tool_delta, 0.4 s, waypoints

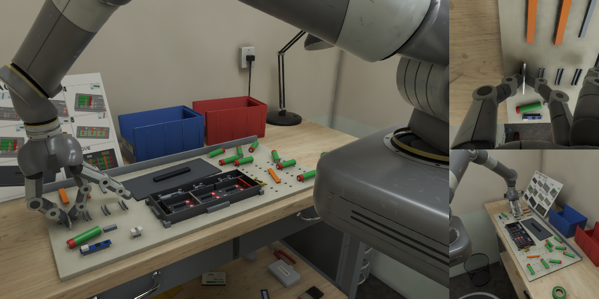R -333 396 598, 4 100 3, 85 -5 53, 0, tips 0 -13 177, 30 119 162, 0 10 180, -30 124 157. Base. Camera 436, 0 39 92, 100 -1 0

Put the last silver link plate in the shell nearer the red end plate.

R500500495500500500499t500507497i500495504m500490495r500488509 B500500500
